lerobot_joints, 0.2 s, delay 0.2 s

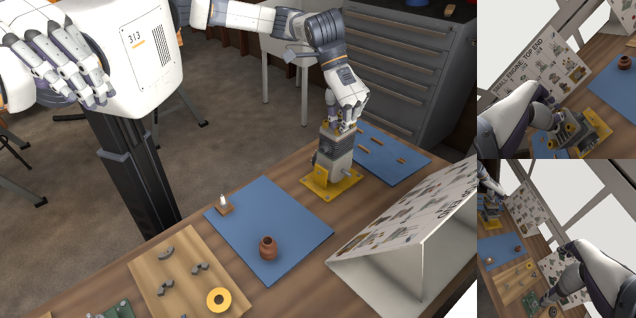R joints 51 117 2 129 -60 86 -145, 293 -343 495, 0 0 -100, 100 0 0, 96, tips 15 -12 123, 21 106 124, 4 106 125, -13 107 122, -28 104 102. L joints 69 30 -64 98 61 -72 19, 592 42 215, 1 0 -100, -75 66 0, 0, tips 20 -35 124, 16 -57 125, 7 -44 64, -10 -41 57, -22 -41 52. Torso joints 802. Base. Camera 659 -577 668, -37 65 -67, 91 41 -10
{"right_j1.pos": 51.0, "right_j2.pos": 116.6, "right_j3.pos": 1.8, "right_j4.pos": 129.0, "right_j5.pos": -59.6, "right_j6.pos": 86.3, "right_j7.pos": -144.9, "right_grip.pos": 100, "right_thumb_x.pos": 14.9, "right_thumb_y.pos": -12.0, "right_thumb_z.pos": 123.1, "right_index_x.pos": 21.1, "right_index_y.pos": 105.6, "right_index_z.pos": 124.2, "right_middle_x.pos": 4.0, "right_middle_y.pos": 106.3, "right_middle_z.pos": 125.3, "right_ring_x.pos": -12.5, "right_ring_y.pos": 106.7, "right_ring_z.pos": 121.6, "right_little_x.pos": -28.1, "right_little_y.pos": 104.4, "right_little_z.pos": 102.2, "left_j1.pos": 69.2, "left_j2.pos": 30.5, "left_j3.pos": -64.1, "left_j4.pos": 97.9, "left_j5.pos": 61.2, "left_j6.pos": -71.5, "left_j7.pos": 19.4, "left_grip.pos": 0, "left_thumb_x.pos": 19.8, "left_thumb_y.pos": -35.2, "left_thumb_z.pos": 124.1, "left_index_x.pos": 16.0, "left_index_y.pos": -57.0, "left_index_z.pos": 125.1, "left_middle_x.pos": 6.9, "left_middle_y.pos": -43.8, "left_middle_z.pos": 63.8, "left_ring_x.pos": -9.6, "left_ring_y.pos": -41.0, "left_ring_z.pos": 56.9, "left_little_x.pos": -21.5, "left_little_y.pos": -40.8, "left_little_z.pos": 51.7, "t1.pos": 802.3, "forward.pos": 0.0, "left.pos": 0.0, "turn_left.pos": 0.0}

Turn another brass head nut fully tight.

{"right_j1.pos": 51.4, "right_j2.pos": 116.5, "right_j3.pos": 1.5, "right_j4.pos": 129.0, "right_j5.pos": -59.7, "right_j6.pos": 86.4, "right_j7.pos": -145.0, "right_grip.pos": 100, "right_thumb_x.pos": 14.9, "right_thumb_y.pos": -12.0, "right_thumb_z.pos": 123.1, "right_index_x.pos": 21.1, "right_index_y.pos": 105.6, "right_index_z.pos": 124.3, "right_middle_x.pos": 3.9, "right_middle_y.pos": 106.3, "right_middle_z.pos": 125.3, "right_ring_x.pos": -12.6, "right_ring_y.pos": 106.7, "right_ring_z.pos": 121.6, "right_little_x.pos": -28.1, "right_little_y.pos": 104.3, "right_little_z.pos": 102.2, "left_j1.pos": 69.3, "left_j2.pos": 30.5, "left_j3.pos": -63.4, "left_j4.pos": 95.5, "left_j5.pos": 67.8, "left_j6.pos": -69.8, "left_j7.pos": 8.2, "left_grip.pos": 0, "left_thumb_x.pos": 19.0, "left_thumb_y.pos": -74.0, "left_thumb_z.pos": 103.2, "left_index_x.pos": 24.0, "left_index_y.pos": -20.0, "left_index_z.pos": 102.1, "left_middle_x.pos": 6.8, "left_middle_y.pos": -44.8, "left_middle_z.pos": 62.2, "left_ring_x.pos": -10.2, "left_ring_y.pos": -43.6, "left_ring_z.pos": 55.3, "left_little_x.pos": -21.3, "left_little_y.pos": -41.3, "left_little_z.pos": 51.2, "t1.pos": 802.3, "forward.pos": 0.0, "left.pos": -0.1, "turn_left.pos": 0.0}
